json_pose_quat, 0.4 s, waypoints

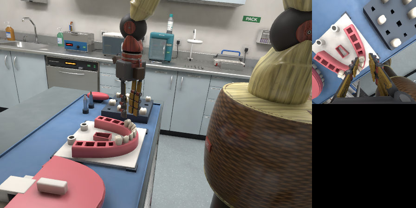R 482 -75 107, 0 0 -100, -67 -75 0, 33. Base. Camera 415 565 404, -4 -92 -38, -100 0 10
{"arm": {"position": [0.482, -0.075, 0.107], "rotation": [0.000, 0.934, -0.357, 0.003], "gripper": 0.033}, "base": [0.000, 0.000, 0.000]}

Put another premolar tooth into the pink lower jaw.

{"arm": {"position": [0.504, -0.204, 0.117], "rotation": [-0.001, 0.817, -0.577, 0.002]}}
